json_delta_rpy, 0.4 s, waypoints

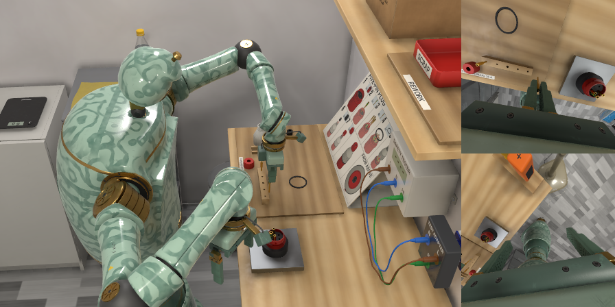R 334 -334 312, 0 0 -100, -50 -87 0, 110. L 423 134 142, -1 0 -100, 13 -99 -1, 7. Base. Camera 386 -1090 1216, -6 78 -63, 100 6 -2

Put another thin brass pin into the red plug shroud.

{"right": {"position": {"x": -0.1, "y": 0.0, "z": 0.0}, "rotation": {"roll": 0.1, "pitch": 0.0, "yaw": 0.0}}, "left": {"position": {"x": 26.8, "y": -151.2, "z": 25.4}, "rotation": {"roll": -0.4, "pitch": -0.2, "yaw": 0.0}, "grip": 0.00}, "base": {"forward": -0.1, "left": 0.0, "turn_left": 0.0}}
